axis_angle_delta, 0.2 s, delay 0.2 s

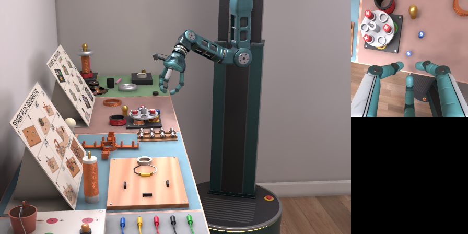R 312 -254 902, 23 -25 -94, -97 3 -25, 32, tips 0 -24 153, 21 12 152, -21 12 152. Base. Camera 2322 259 1470, -92 -22 -31, -23 97 1

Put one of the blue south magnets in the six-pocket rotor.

position: 0.8 -1.1 -0.9; rotation: 0.55 0.35 -0.76 6.7; gripper: 3.2; thumb: 0.0 0.0 0.0; index: 0.0 0.0 0.0; middle: 0.0 -0.1 0.0
base: 0.0 0.0 0.0
